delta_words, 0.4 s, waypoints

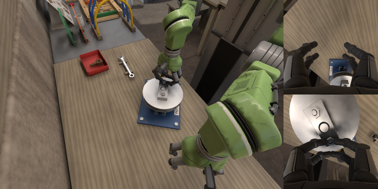R 110 480 437, 0 100 0, -82 0 57, 12, tips 19 -14 130, 18 14 131, -18 6 130, -18 -6 130. L 138 441 86, 0 100 0, -99 0 16, 69, tips 18 42 146, 18 -43 147, -18 -43 146, -18 43 146. Base. Camera 1416, 0 80 60, 100 0 0

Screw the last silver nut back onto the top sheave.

R right 5 near 5 cw 24 close 12t500506497i500490495m500494497r500506497 L right 0 open 1t500500500i500499500m500500500r500500500 B500500500
